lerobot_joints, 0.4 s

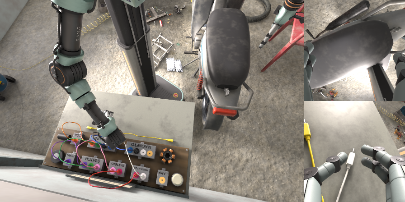R joints -18 34 70 37 -107 -125, 79 -468 42, -77 12 -63, -19 90 40, 22, tips 0 -20 145, 12 19 147, -12 19 147. L joints 19 16 94 16 -112 91, 502 326 221, 0 0 -100, 0 -100 0, 126, tips 0 75 145, 12 -74 147, -12 -74 147. Torso joints 917. Base. Camera 501 -447 844, -32 24 -91, 76 64 -10
{"right_j1.pos": -17.8, "right_j2.pos": 34.4, "right_j3.pos": 70.1, "right_j4.pos": 36.6, "right_j5.pos": -106.8, "right_j6.pos": -124.8, "right_grip.pos": 18, "right_thumb_x.pos": 0.0, "right_thumb_y.pos": -20.3, "right_thumb_z.pos": 145.1, "right_index_x.pos": 11.5, "right_index_y.pos": 18.9, "right_index_z.pos": 146.7, "right_middle_x.pos": -11.5, "right_middle_y.pos": 19.3, "right_middle_z.pos": 146.9, "left_j1.pos": 18.7, "left_j2.pos": 15.6, "left_j3.pos": 93.6, "left_j4.pos": 16.0, "left_j5.pos": -112.2, "left_j6.pos": 91.1, "left_grip.pos": 100, "left_thumb_x.pos": 0.0, "left_thumb_y.pos": 75.1, "left_thumb_z.pos": 145.4, "left_index_x.pos": 11.5, "left_index_y.pos": -74.1, "left_index_z.pos": 146.5, "left_middle_x.pos": -11.5, "left_middle_y.pos": -74.1, "left_middle_z.pos": 146.5, "t1.pos": 917.1, "forward.pos": 0.0, "left.pos": 0.0, "turn_left.pos": 0.0}

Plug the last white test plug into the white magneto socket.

{"right_j1.pos": -17.1, "right_j2.pos": 33.9, "right_j3.pos": 68.8, "right_j4.pos": 35.6, "right_j5.pos": -106.5, "right_j6.pos": -125.5, "right_grip.pos": 18, "right_thumb_x.pos": 0.0, "right_thumb_y.pos": -19.6, "right_thumb_z.pos": 145.1, "right_index_x.pos": 11.5, "right_index_y.pos": 19.2, "right_index_z.pos": 146.8, "right_middle_x.pos": -11.5, "right_middle_y.pos": 19.2, "right_middle_z.pos": 147.0, "left_j1.pos": 18.7, "left_j2.pos": 15.6, "left_j3.pos": 93.6, "left_j4.pos": 16.0, "left_j5.pos": -112.2, "left_j6.pos": 91.1, "left_grip.pos": 100, "left_thumb_x.pos": 0.0, "left_thumb_y.pos": 75.2, "left_thumb_z.pos": 145.4, "left_index_x.pos": 11.5, "left_index_y.pos": -74.1, "left_index_z.pos": 146.5, "left_middle_x.pos": -11.5, "left_middle_y.pos": -74.1, "left_middle_z.pos": 146.5, "t1.pos": 917.1, "forward.pos": 0.0, "left.pos": 0.0, "turn_left.pos": 0.0}
